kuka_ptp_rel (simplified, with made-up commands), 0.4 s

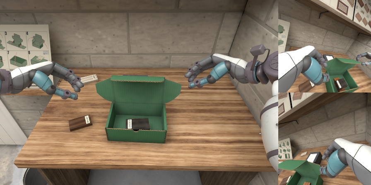R joints 40 27 -8 81 78 -71 10, 764 -214 1010, -16 77 -61, 98 21 1, 27, tips 21 34 153, 30 82 155, 6 82 154. L joints 55 67 -69 123 23 -29 113, 606 146 1019, 17 -77 -62, -98 -22 0, 26, tips 21 -35 153, 30 -81 155, 6 -82 154. Torso joints 554. Base. Camera 236 -166 1379, 73 20 -65, 25 -97 -1

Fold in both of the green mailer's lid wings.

R: PTP_REL {A1 -0.25, A2 0.12, A3 0.09, A4 0.63, A5 -0.04, A6 0.01, A7 0.29}
R: GRIP(27.5)
L: PTP_REL {A1 5.69, A2 -4.46, A3 -2.75, A4 -9.10, A5 8.70, A6 2.86, A7 -7.68}
L: GRIP(26.8)
